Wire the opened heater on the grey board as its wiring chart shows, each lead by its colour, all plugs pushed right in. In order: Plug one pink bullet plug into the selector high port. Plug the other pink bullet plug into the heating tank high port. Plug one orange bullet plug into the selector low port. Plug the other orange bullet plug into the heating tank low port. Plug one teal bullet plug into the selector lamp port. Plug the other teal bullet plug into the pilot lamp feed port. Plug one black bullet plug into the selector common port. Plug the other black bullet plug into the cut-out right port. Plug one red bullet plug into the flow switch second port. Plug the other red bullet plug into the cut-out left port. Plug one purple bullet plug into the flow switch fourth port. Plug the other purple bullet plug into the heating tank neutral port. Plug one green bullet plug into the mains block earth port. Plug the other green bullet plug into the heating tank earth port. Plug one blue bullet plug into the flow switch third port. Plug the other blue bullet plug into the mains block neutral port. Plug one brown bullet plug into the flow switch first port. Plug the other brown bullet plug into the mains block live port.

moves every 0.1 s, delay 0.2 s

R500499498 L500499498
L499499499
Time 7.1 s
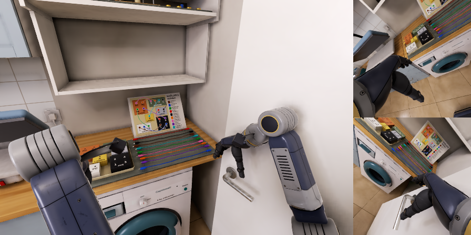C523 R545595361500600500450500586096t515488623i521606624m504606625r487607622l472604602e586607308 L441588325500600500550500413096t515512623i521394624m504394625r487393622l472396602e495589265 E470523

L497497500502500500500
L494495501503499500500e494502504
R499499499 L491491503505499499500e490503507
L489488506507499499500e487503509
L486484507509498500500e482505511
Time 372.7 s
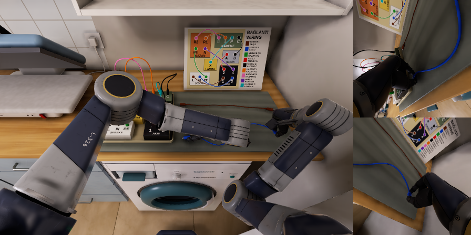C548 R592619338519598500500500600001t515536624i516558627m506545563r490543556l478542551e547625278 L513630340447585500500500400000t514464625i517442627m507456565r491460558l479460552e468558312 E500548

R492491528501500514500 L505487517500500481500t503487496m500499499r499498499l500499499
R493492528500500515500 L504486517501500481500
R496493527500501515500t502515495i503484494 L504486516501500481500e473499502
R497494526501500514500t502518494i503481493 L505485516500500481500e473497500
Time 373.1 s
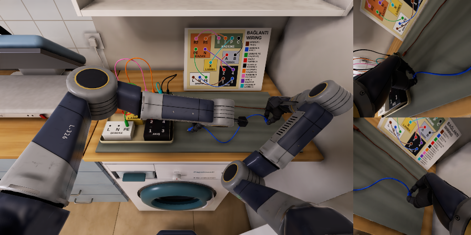C548 R587616350497600500500500600001t515536624i516558627m506545563r490543556l478542551e547617289 L517626348473596500500500400000t515464625i517442627m507455563r490458556l479459551e456556315 E500548

R497496523501500514500t502521493i504479492 L505484516500500481500e475503500
R497495520501500514500t503523491i505476490 L506484516500500481500e474505499
R498494516501501514500t503520493i504479492 L506485515500501481500e479507499
R498495513500501514500t504522491i502476489 L507486514500500482500t503485495i501516495r500499500e481510498
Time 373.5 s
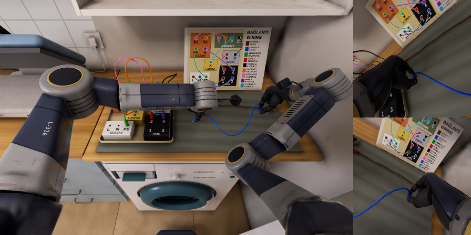C549 R585614361475597500500500600000t515536624i518558627m506545563r490543556l478542551e550609298 L521619355502600500500500400001t515464625i517442627m507455563r490458556l478458551e444557315 E500548

R498493510501500514500t504515495i500483494 L508486513500500481500t503486495i501514495
R499494506501500514500t507511497i493485494 L509488512500500481500
R498492503500500513500t512512497i500485495 L510488512501500481500t502485495i502515495
R498492500500500512500 L510490511501500481500t501487495i502514495
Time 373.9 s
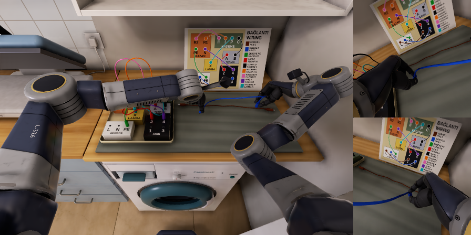C549 R584611367454589500500500600000t510537624i517558627m506545562r490543556l478542551e553601303 L526613362531595499499500400000t516464625i516442627m507455563r490457556l478458550e435560314 E500548

R498493500501500509500t505515495i502486495 L509491510500500482500e491515497
R498494500500501506500 L507492509500500484500
R498496500t499514495 L504494506500500489500
R498498499500500501500 L501497502500500495500
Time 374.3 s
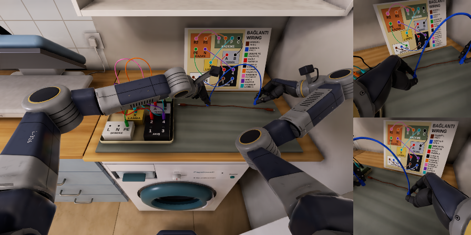C548 R583608368440580501500500600000t519536625i516558627m506545562r490543556l478542551e556598305 L532608367555583500499500400001t517464624i516442626m507455563r490457556l478458550e429567313 E500548

hold
Rt497514495
hold
hold
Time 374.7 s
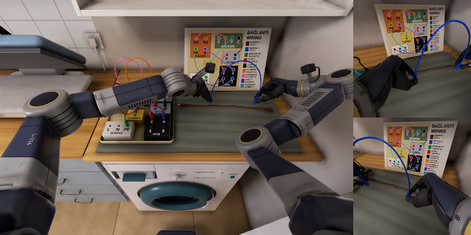C548 R583607368438579500501500600000t519536625i516558627m506545562r490543556l478542551e556597305 L533607369561579499499500400001t517464624i516442626m507455563r490457556l478458550e428570312 E500548

hold
hold
hold
hold
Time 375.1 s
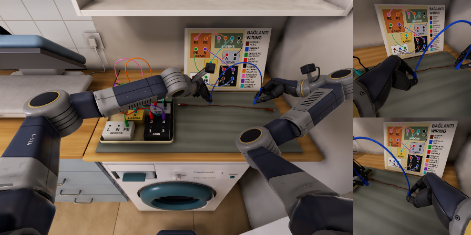C548 R583607368438579500501500600000t517536625i516558627m506545562r490543556l478542551e556597305 L533607369561579500499500400001t517464624i516442626m507455563r490457556l478458550e428570312 E500548

Rt499512496 Lt500486496
Rt498510497i502488496
Rt498509497i502489497m500500501
Rt498508497i501491497r500500501l500500501
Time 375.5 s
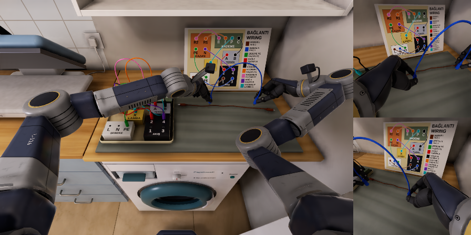C548 R583607368439579500501500600001t517535625i516558627m506545562r490543556l478542551e556597305 L533607369561579499499500400001t516464624i516442626m507455563r490457556l478458550e428570312 E500548

Rt500508498m500500502r500499502l501499502
Rt501507498i501492498m500500502
Rm500500503r500499502l501499502
Rt502508498r500499502
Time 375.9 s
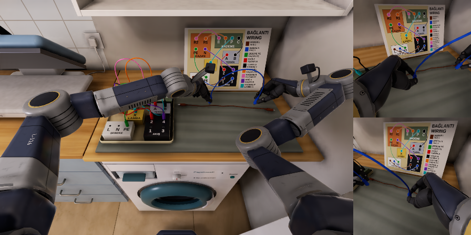C548 R583607368439579500501500600001t514535625i516558626m506545564r490543557l478541552e556597305 L533607369561579500499500400000t516464625i516442626m507455563r490457556l478458550e428570312 E500548

Rm500499502l500500502
hold
Rm500499501r500500501
hold
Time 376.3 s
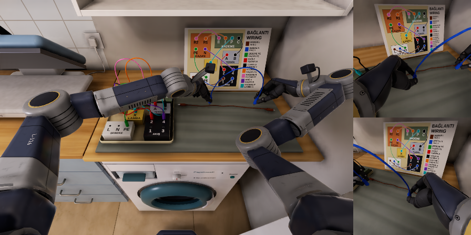C548 R583607368439579500501500600001t515535625i516558627m506544567r490541559l479541554e556597305 L533607369561579500499500400000t516464625i516442626m507455563r490457556l478458550e428570312 E500548

hold
Lt499487495
hold
Rm500500501l501499500 Lt499486495i502515495
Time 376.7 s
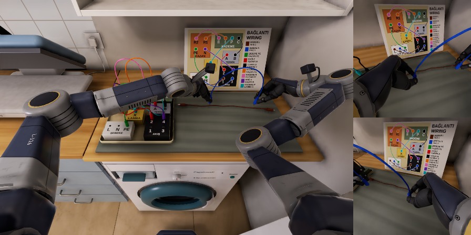C548 R583607368439579500501500600001t515535625i516558627m506543567r490541560l478541554e556597305 L533607369561579500499500400000t516464625i516442626m507455563r490457556l478458550e428570312 E500548

R493501500t502513496i502488496 L492499495t501484494i503517494
R484503502t503517494i503483494m500501499r500501499l500500499 L483498491
R471504503501500499500t503518494m500500497r500501498l500501498 L470496486e471499490
R461505504i503483494r499501497 L460494479e462497485
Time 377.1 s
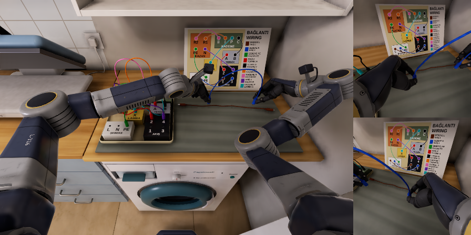C548 R581608368438579500501500600001t515535625i516558627m506543568r490541560l479540555e555598305 L532607368561579499499500400000t515464624i516442626m507455563r490457556l478458550e426570312 E500548

R456505502m500500497l500501498 L455493475501500500500i503518494e456498479
R453505500500500499500 L454493474t502481493i504521492
R453505496m500501498r500501498l500501498 L453494474501500501500t502478491i504524490
R453504493501500499500e467512482 L453495475t503475490i504527488e458497466
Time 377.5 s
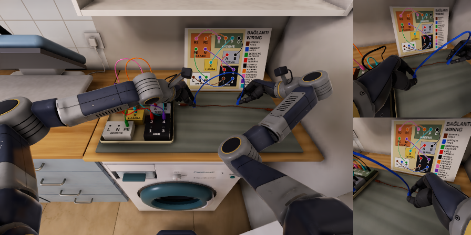C549 R564611370439580501501499600000t515536625i516557627m506544565r490542557l478541552e544602302 L513604359561579501500501400000t515463624i516441627m507455563r490457556l478458550e411569305 E500548

R453503490 L452496476500501501500t505472488i502529486e460494462
R454502487 L451497478500501501500t508470486i503532483e463496458
R455501485 L451498480501500501500t510469486e466496454
R456500483501500499500 L451499482501500501500t510469485e470495451
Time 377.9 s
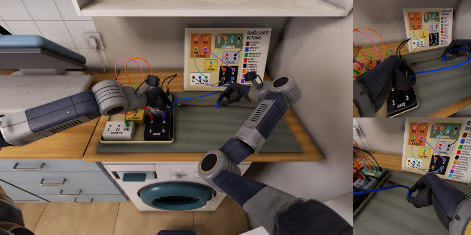C548 R543613367441580502501498600000t515536625i516557627m506545563r490543556l478542551e530608293 L492603349560580502500503400000t511463624i516442626m507455563r490457556l478458550e392569290 E500548

R456499481 L450501485t510470486i505530485e475497449
R457498480 L449503488501501501500t510473488i505528487m500500499e480497449
R457498480500499499500t503519493i503481493 L449505494t509481493i503520492r500500499
R457498479t503517494i502483494 L450507500501500501500t509485495i502515494
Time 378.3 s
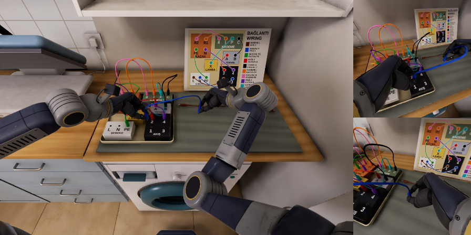C548 R523613360442581503501497600000t515536625i516557627m506545563r490543556l478542551e519614281 L469603342560580503500504400000t511462624i517442626m507455563r490457556l478458550e378568268 E500548

R458498480 L454511508501500502500
R459498481501500500500 L459516514501500502500i498517493
R462500484501500499500i503483494 L472516514t504482494i501519493e502515496
R466502487 L486514510t501479492i504521492e502509502
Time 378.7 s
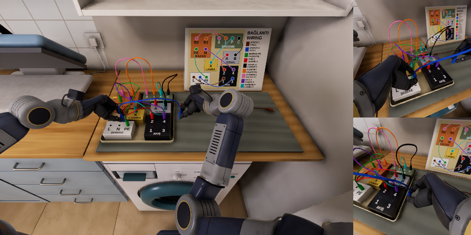C548 R503612352443582503500497600000t515536625i516558627m506545563r490543556l478542551e514618269 L448607344558581505500506400000t517463624i516441626m507455562r490457555l478458550e374571250 E500548

R476505491 L495512506t500478491i504523491e502507504
R486509494 L499512503t499485494i503517494e501507501
R494508497 L501508501t499485495
hold
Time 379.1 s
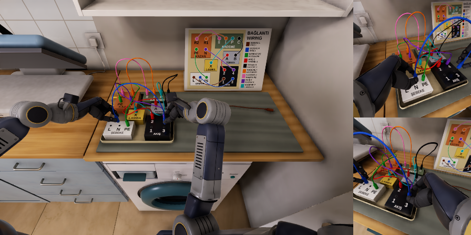C548 R491613347443582503500496600000t515536625i516558627m506545563r490543556l478542551e512621260 L441613348558581505500506400000t519463624i519441627m507455562r490457555l478458550e375576250 E500548

hold
R501499499 L500499499
hold
hold
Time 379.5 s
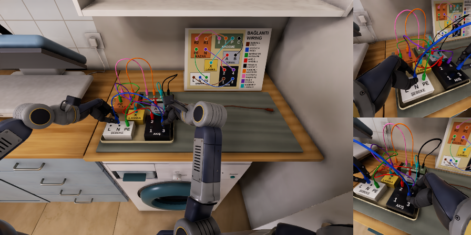C548 R489615347443582503500496600000t515536625i516558627m506545563r490543556l478542551e513622258 L441615349558581505499506400000t518463625i516441627m507455562r490457555l478458550e375578250 E500548

R502499499
hold
R502499499
hold
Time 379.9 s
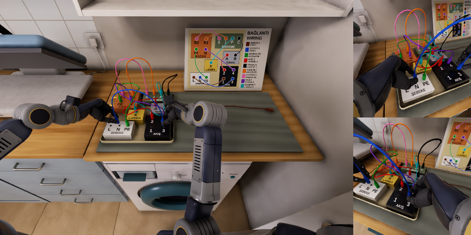C548 R489615347443582503500496600000t515536625i516558627m506545563r490543556l478542551e513622258 L441615349558581505500506400000t518463625i516441627m507455562r490457555l478458550e375578250 E500548

Lt499485494
Lt499488496i502515495
Lt498490497i501512496
Lt499492497i502511497
Lt499493497i502509497m500500501r500500501l500500501
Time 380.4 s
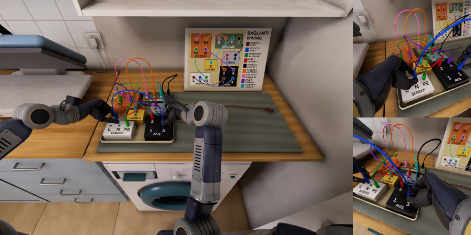C548 R489615347443582503500496600000t515536625i516558627m506545563r490543556l478542551e513622258 L441615349558581505500506400000t517463624i516441627m507455562r490457555l478458550e375578250 E500548

Lt500493498m500500502
Li501508498m500500503r500501502l500500502
Li500507498m500501503r500501502l501501502
Lr500501502l501501502
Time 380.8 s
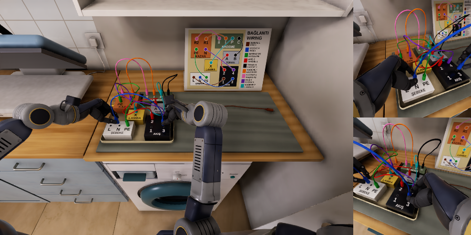C548 R489615347443582503500496600000t515536625i516558627m506545563r490543556l478542551e513622258 L441615349558581505500506400001t516464624i516442626m507455563r490457556l478458551e375578250 E500548

Lt500493498m500501502r500500502l501501502
Li501507498r500500502
Lm500500502
L502499499l500500501
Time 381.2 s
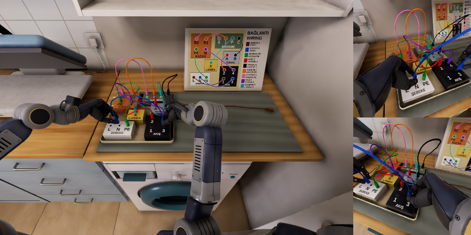C548 R489615347443582503500496600000t515536625i516558627m506545563r490543556l478542551e513622258 L441615349558581505500506400001t516464625i516441627m507456566r490458558l479459553e375578250 E500548

L503498499
L502498499
hold
hold
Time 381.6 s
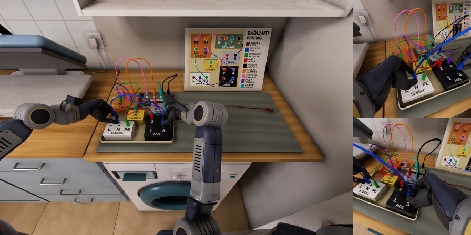C548 R489615347443582503500496600000t515536625i516558627m506545563r490543556l478542551e513622258 L441615349558581505500506400001t515464625i516441627m507456568r490458560l479460554e375577250 E500548

R501501499502501500500i503484494 L501501499499500501500t500491498i501508498
R502502499503501499500t503515495i503486495 L501502500498500502500t501490497i502510497m500500499r500500499l500500499
R502504499t503514496i502487496 L501504500m500499498r500500498l500499498
R501505500t502513496i501488496 L502506499i502511497m500500497r500500497
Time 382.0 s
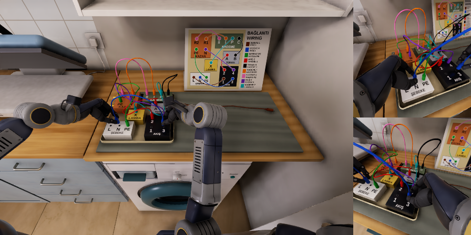C548 R489616347444582505501495600000t515536625i516558627m506545563r490543556l478542551e514622257 L441616349557582504500505400000t515464625i515441627m507456568r490458560l478460555e375577250 E500548

R501505500t502512496 L502506499m500500497
R501505499 L501505499m500500498r499499498l500500499
R501505498t502511496i502488496 L501504499
R501505499t501512496i502486496 L501505499t500488496i502512496m500499499
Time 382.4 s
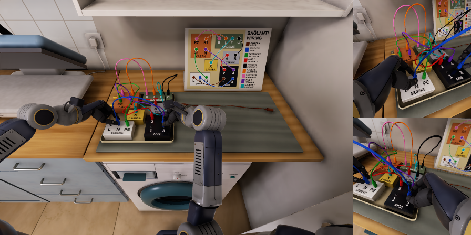C548 R489618347444583506501494600000t516536624i516558627m506545563r490543556l478542551e515624256 L441618349557582503500505400000t516464625i516441627m507456565r490458558l478459553e375578251 E500548

Rt501514495i503484495 L501504499499501500500t500487495i502514495l501499499
Rt501515495i503483494 Lt499485495i502516494
Rt500517494i503481493 Lt499484494i502518493m500500499
Rt500518493i503479492 Lt500483494i503519493r500500499
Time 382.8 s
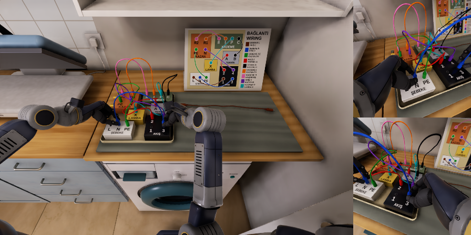C548 R489618348444582506501493600000t517537624i516559627m506545563r490543556l478542551e515624256 L441619349557582503499504400000t517463624i516441627m507455564r489457557l478459552e376579252 E500548

Lt500482493i503520493
hold
hold
R500501499t501522491i504476490 L502501498t500479491i504524490
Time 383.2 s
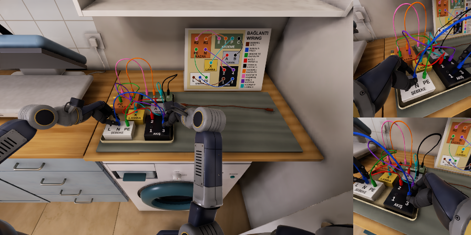C548 R489618348444583506501493600000t516537624i516558627m506545563r490543556l478542551e516624256 L441619349557582503499504400000t516463624i515441627m507455563r490457556l478458551e376579252 E500548

Rt502530486i506468484 Lt502471486i507532484
R500505498t502531485i506466483 L501504498t502470485i506533483
R501509498e501502495 L501507498i504533483
R501512498 L501511498
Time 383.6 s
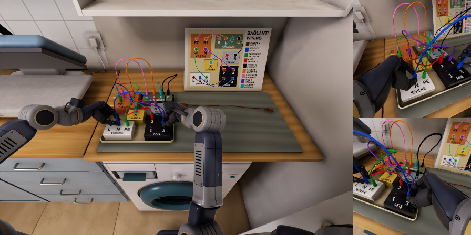C548 R489619347444583506501494600000t516537624i518558627m506545563r490543556l478542551e515624256 L441619349557582503499504400000t516462624i517442627m507455563r490457556l478458551e376579251 E500548

R500514499 L501512498499500501500
R500514499 L501512498
R500510499
Rt502529487i506465482
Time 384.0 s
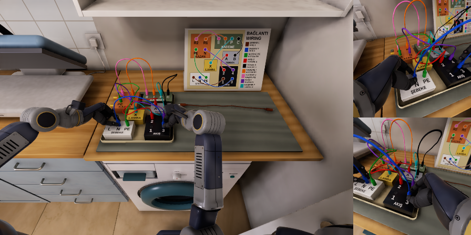C548 R489620348443582507501493600000t516538624i517558627m506545563r490543556l478542551e516625255 L441621350557582504499505400000t516461623i516441627m507455563r490457556l478458551e376580252 E500548

R500509500
R500505500 L501504499e499495502
R500501500 L501500499
R500501500 L502500499
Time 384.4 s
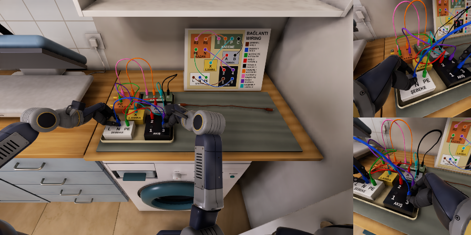C548 R489620348443582507501492600000t516538624i516558627m506545563r490543556l478542551e516625255 L441621350557582504499505400000t516461623i516441627m507455563r490457556l478458551e376581252 E500548

R501501499
hold
Rt504531485 L501501499
hold
